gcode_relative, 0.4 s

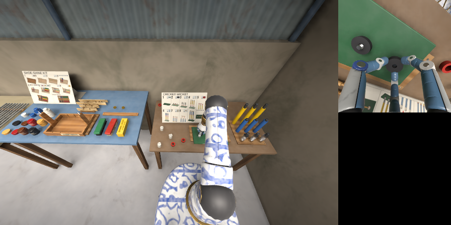R 553 -117 46, 0 0 -100, 0 100 0, 33, tips 0 -24 146, 21 12 146, -21 12 145. Base. Camera 19 153 918, 66 2 -75, 2 -100 0

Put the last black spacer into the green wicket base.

G91 G1 X-0.1 Y0.0 Z-14.3 A0.0 B0.0 C0.0 S17.8
